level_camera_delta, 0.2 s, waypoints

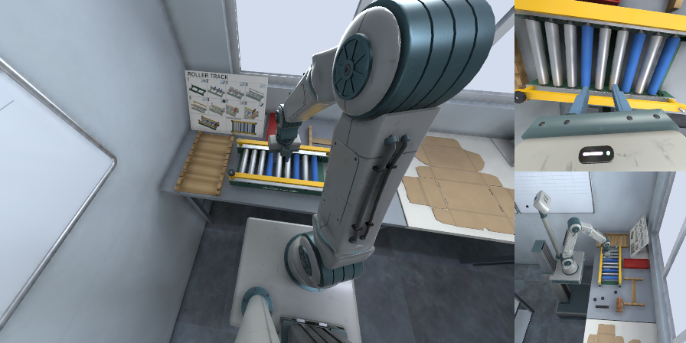R 97 577 415, 0 100 0, 100 0 6, 42. Base. Camera 731, 0 85 52, 100 0 0

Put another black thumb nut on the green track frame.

R565500510500470499500 B500500500
